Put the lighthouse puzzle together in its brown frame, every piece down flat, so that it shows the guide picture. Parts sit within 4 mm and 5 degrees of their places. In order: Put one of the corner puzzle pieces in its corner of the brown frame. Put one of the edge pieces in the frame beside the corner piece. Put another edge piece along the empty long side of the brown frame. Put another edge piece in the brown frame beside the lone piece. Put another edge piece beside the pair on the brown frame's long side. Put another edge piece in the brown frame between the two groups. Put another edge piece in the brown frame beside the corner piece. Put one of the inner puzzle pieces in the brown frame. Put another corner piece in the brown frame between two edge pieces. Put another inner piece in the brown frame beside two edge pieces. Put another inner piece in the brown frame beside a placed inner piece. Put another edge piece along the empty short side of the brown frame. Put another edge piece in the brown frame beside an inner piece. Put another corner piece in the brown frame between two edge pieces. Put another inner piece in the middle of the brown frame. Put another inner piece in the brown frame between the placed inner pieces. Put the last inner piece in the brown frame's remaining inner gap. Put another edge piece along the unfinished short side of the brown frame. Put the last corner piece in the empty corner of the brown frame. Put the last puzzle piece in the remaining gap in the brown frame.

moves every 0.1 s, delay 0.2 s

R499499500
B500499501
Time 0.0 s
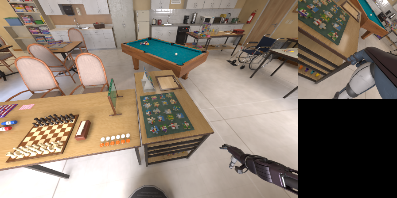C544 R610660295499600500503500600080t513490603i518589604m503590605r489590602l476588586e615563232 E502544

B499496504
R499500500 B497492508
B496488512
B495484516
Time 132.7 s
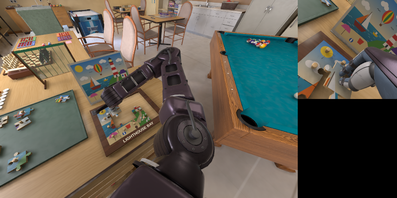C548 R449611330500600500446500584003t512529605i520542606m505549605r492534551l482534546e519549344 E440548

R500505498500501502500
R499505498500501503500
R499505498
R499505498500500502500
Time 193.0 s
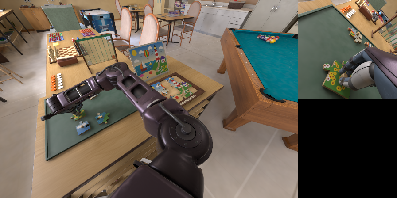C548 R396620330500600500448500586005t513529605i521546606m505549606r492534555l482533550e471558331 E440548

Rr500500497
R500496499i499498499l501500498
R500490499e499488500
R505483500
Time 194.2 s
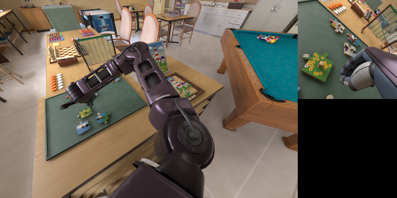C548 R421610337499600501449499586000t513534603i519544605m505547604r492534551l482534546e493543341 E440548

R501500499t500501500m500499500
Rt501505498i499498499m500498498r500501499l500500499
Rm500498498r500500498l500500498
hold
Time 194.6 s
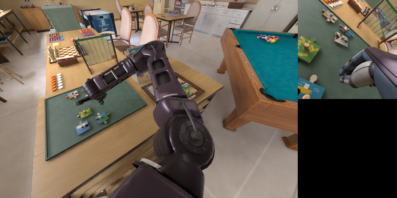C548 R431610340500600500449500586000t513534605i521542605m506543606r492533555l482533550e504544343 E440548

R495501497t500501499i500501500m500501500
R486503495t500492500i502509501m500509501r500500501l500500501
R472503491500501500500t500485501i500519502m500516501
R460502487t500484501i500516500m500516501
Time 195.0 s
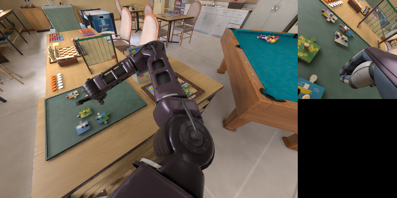C548 R431610340500600500449500586000t513535604i520542605m506543604r492533553l482533548e503544343 E440548

R454501485500501500500i499511499r500500501
R455501486501501501500i499504499
R466501489501501501500e465502485
R478503492e477501489
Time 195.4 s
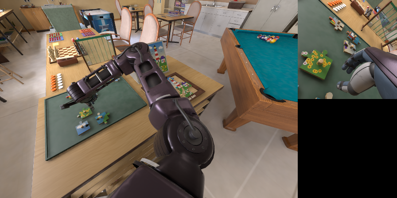C548 R416611336501600499451501587027t513519605i520559605m506560606r492533555l482533549e488544339 E440548

R488502495
hold
hold
hold
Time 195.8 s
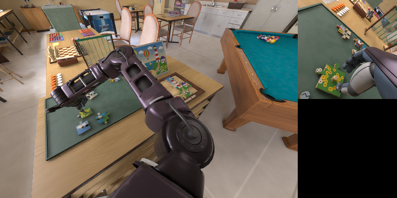C548 R406612333500600500451500587031t513518605i520561605m506561606r492533555l482533550e478545334 E440548

R500505499t500506500i500495500m500494500
R500511499
R500516499i500495500m500494500
R500516499t500505500i500495500m500494500
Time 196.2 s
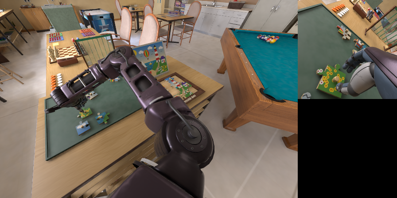C548 R405613332500600500451500587028t513519605i520560605m506560606r492533555l482533550e477545334 E440548

R500512499t500504500i500495500m500494500
R501508499t500504500i500495500m500494500
R501504499t500505500i500495500m500494499
Rt500505500i500495500m500494499
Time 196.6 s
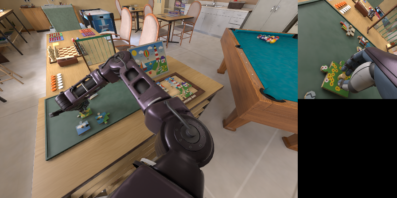C548 R405619332500600500451500587014t513526605i520553605m506552606r492533555l482533550e476549334 E440548

Rt500505500i500494500m500494500
Rt500502499i500499499m499499499
Rt500506498i499498499m499498499r499501499
Rr500500498l501501498
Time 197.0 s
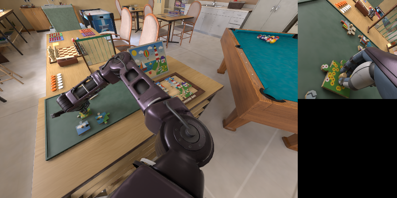C548 R405620333500600500451500587006t513529605i520548606m506546606r492533555l482533550e476550334 E440548

Rt500507498i499496499m500497499r500500498
R500496499r500500498
R500490499
R500484498r500501498l500500499
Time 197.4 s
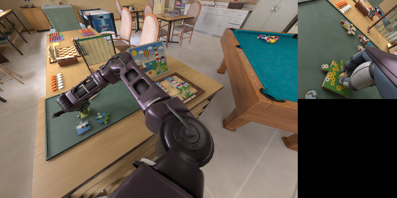C548 R405621333500600500451500587005t513530605i520549606m505546606r492534554l482533548e476550334 E440548

R501481498
R505481500500501500500e506487502
R513484503
R528488507
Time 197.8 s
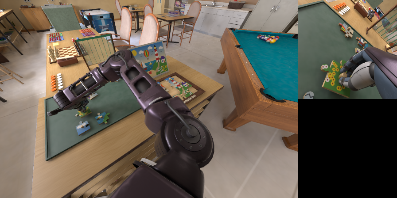C548 R405615332500600500451500587004t513530605i520548606m505545605r492534552l482534547e477547334 E440548

R545492512
R557495516500501500500
R562496517e562499516
R564498517500501499500e565503511
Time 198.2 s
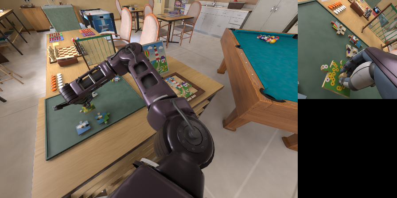C548 R416610336500600500452500588004t513530605i520548606m505545605r492535551l482534547e488544339 E440548

R564499517500501499500e571507506
R564499518
R564499518500501500500
R564500517500501499500
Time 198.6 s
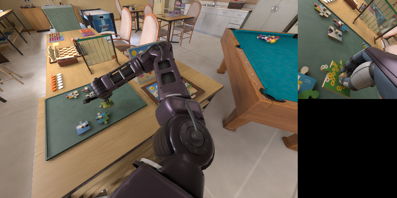C548 R441609343499600500453500588004t512530605i520548606m505545605r492535551l482534547e515545344 E440548

R563500516500501499500
R563500517500502499500
R563500518e564523460
R563500518e559515455
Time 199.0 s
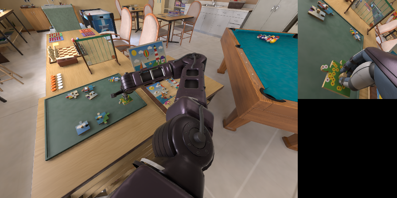C548 R468609351499600500454500589004t512530605i520548606m505545605r492535551l482534547e546554337 E440548

R564500518
R563500518500501500500
R563500518500502499500
R563500518e528502458
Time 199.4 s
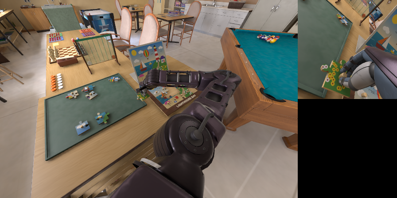C548 R494609358500600500455500589004t512530605i520548606m505545605r492535551l482534547e570562319 E440548

R562500518e521503463
R562500518501501500500
R562500518
R563500518500501499500e509496480
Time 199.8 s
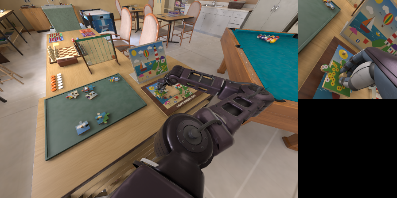C548 R520609366500600500457500590004t512530605i520548606m505545605r492535551l482534547e582563302 E440548

R562500518500501499500e505500487
R562501518e502505493
R561501518501501499500
R559502517500501499500
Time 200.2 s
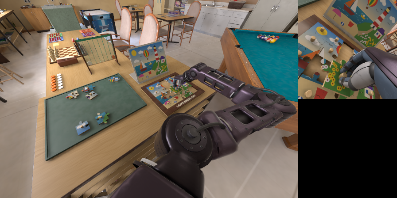C548 R547610374499600500458500591004t512530605i520548606m505545605r492535551l482534547e586562293 E440548

R553502515500501499500
R541504512
R527507508
R514507504
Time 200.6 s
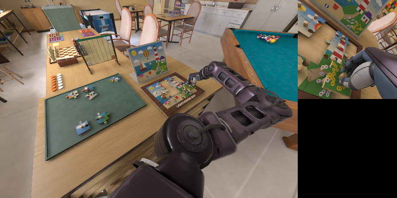C548 R571610381499600500460500591004t512530605i520548606m505545605r492535551l482534547e585564294 E440548

R504504502500501499500
R499500500
hold
hold
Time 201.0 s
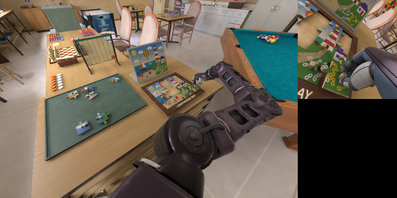C548 R580613384500600500460500592004t512530605i520548606m505545605r492535551l482534547e584566297 E440548

hold
Rt501506499i499495499l500500499
R498499500
R497499501
hold
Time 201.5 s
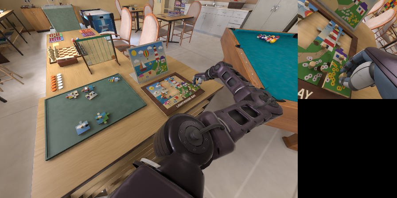C548 R579613384500600500460500592004t512530605i520548606m505545605r492535551l482534546e584566297 E440548

hold
hold
R498500500
R497502500500500501500
R497504500500501502500
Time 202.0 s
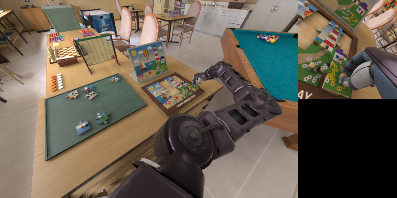C548 R579613384500600500460500592004t513530605i520548606m505545605r492535551l482534546e584566297 E440548

R497505499500501502500
R497505499500501502500
R498505500
R498505500500501501500
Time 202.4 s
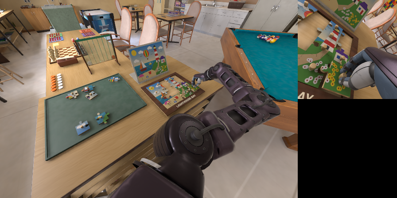C548 R578615384498600500461499592004t513530605i520548606m505545605r492535551l482534546e584567297 E440548

R498505500
R498505499
R499504499
R499503499
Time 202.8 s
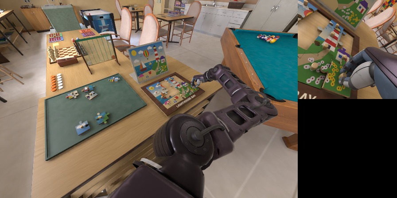C548 R578617384496600500462499593004t513530605i520548606m505545605r492535551l482534546e583569297 E440548

R499503500
R498503499
R498504499
hold
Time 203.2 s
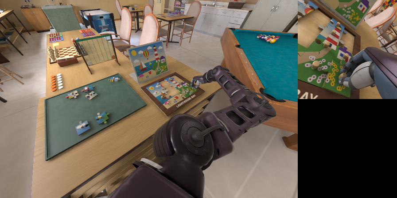C548 R578619384496600500462499593004t513530605i520548606m505545605r492535551l482534546e583570297 E440548

R499501499
hold
hold
Rt501505498i499496498m500498499
R499499500t500502500i500498500m500499500
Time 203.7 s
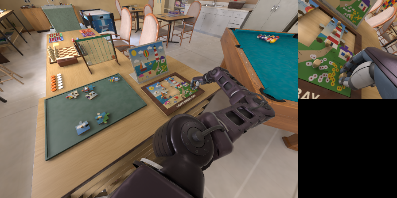C548 R578620384496600500462499593004t513530605i520548606m505545605r492535551l482534546e583570297 E440548

Rt500499500i500501500m500501500
Rt500497500i500503500m500503500
R499499499t500496500i500505500m500505500
R498497499t500487499i501514499m500515500r500500502l500500501
R498491499t500490499i500511499l500499502
R497486499l500499503
